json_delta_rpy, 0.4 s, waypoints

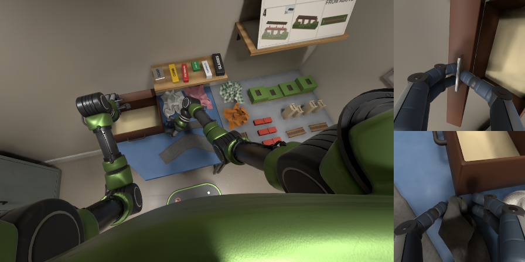R 536 51 50, 21 63 -75, 98 -13 16, 40, tips 0 -29 146, 12 28 147, -12 28 147. L 614 251 294, 83 0 -56, -56 0 -83, 2, tips 0 9 142, 12 -10 145, -12 -10 145. Base. Camera 94 -13 938, 40 -10 -91, -24 -97 0

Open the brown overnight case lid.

{"right": {"position": {"x": -0.4, "y": -0.1, "z": 0.2}, "thumb": {"thumb_x": 0.0, "thumb_y": 0.6, "thumb_z": 0.0}, "index": {"index_x": 0.0, "index_y": 0.1, "index_z": -0.1}, "middle": {"middle_x": 0.0, "middle_y": 0.1, "middle_z": -0.1}}, "left": {"position": {"x": 8.8, "y": 0.5, "z": 9.0}, "rotation": {"roll": -0.4, "pitch": 0.6, "yaw": 0.0}, "grip": 0.00, "thumb": {"thumb_x": 0.0, "thumb_y": -6.5, "thumb_z": -2.9}, "index": {"index_x": 0.0, "index_y": 3.7, "index_z": -1.4}, "middle": {"middle_x": 0.0, "middle_y": 4.8, "middle_z": -2.2}}}
